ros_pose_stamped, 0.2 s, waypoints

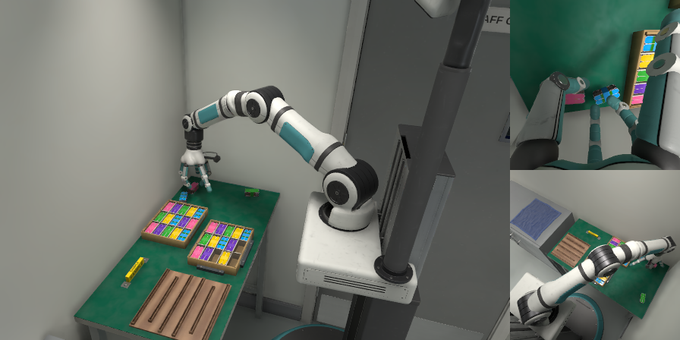R 639 -324 65, -4 18 -98, 85 52 6, 40, tips 0 -28 146, 113 -36 130, 17 23 147, -16 23 146, -106 -34 135. Base. Camera 144 918 917, 17 -84 -51, -97 -22 4
pose: {position: {x: 0.6393, y: -0.3239, z: 0.0645}, orientation: {x: -0.487, y: -0.868, z: -0.067, w: 0.062}}
gripper: {position: 0.0401}
thumb: {thumb_x: 0.0000, thumb_y: -0.0279, thumb_z: 0.1464}
index: {index_x: 0.1126, index_y: -0.0364, index_z: 0.1295}
middle: {middle_x: 0.0166, middle_y: 0.0228, middle_z: 0.1466}
ring: {ring_x: -0.0164, ring_y: 0.0227, ring_z: 0.1462}
little: {little_x: -0.1058, little_y: -0.0345, little_z: 0.1354}
base: {forward: 0.0000, left: 0.0000, turn_left: 0.000}

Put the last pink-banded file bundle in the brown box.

pose: {position: {x: 0.6463, y: -0.3358, z: 0.0652}, orientation: {x: -0.551, y: -0.831, z: -0.055, w: 0.044}}
thumb: {thumb_x: 0.0000, thumb_y: -0.0280, thumb_z: 0.1464}
index: {index_x: 0.1125, index_y: -0.0364, index_z: 0.1296}
middle: {middle_x: 0.0168, middle_y: 0.0228, middle_z: 0.1466}
ring: {ring_x: -0.0161, ring_y: 0.0228, ring_z: 0.1461}
little: {little_x: -0.1104, little_y: -0.0359, little_z: 0.1306}
